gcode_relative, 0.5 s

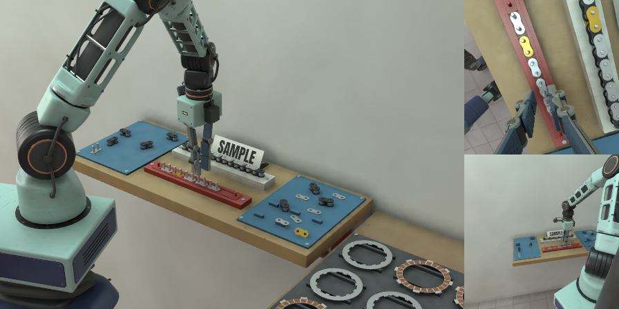R 422 -186 951, 0 0 -100, 89 -46 0, 20. Base. Camera -1154 -693 1846, 85 23 -47, 26 -97 0

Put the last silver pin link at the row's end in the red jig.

G91 G1 X43.1 Y125.8 Z0.0 A-0.3 B0.2 C-30.6 S20.5
